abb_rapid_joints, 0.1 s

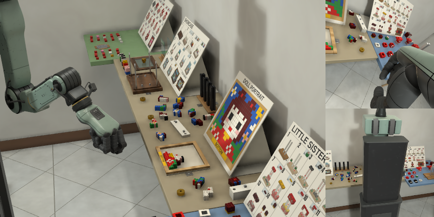R joints 54 -7 128 7 -85 -9, 363 -310 148, 1 1 -100, 73 -68 0, 9, tips 22 37 129, 23 77 131, 8 52 89, -13 49 79. Torso joints 708. Base. Camera 364 -1698 940, 12 90 -43, 99 -15 -5
MoveAbsJ [53.6,-6.6,127.8,6.9,-85.0,-8.7], vmax, fine, tool0;
g_MoveTo 8.8;
Set_thumb [21.9,36.5,128.9];
Set_index [23.4,76.8,130.6];
Set_middle [8.3,52.0,89.0];
Set_ring [-13.4,48.5,79.4];
Set_torso [708.0];
Set_base [0.0,0.0,0.0];

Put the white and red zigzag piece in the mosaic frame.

MoveAbsJ [52.4,-7.4,128.5,2.7,-84.1,-3.2], vmax, fine, tool0;
g_MoveTo 9.0;
Set_thumb [22.0,35.9,129.0];
Set_index [23.3,75.9,131.0];
Set_middle [8.3,52.4,88.7];
Set_ring [-13.5,48.6,79.1];
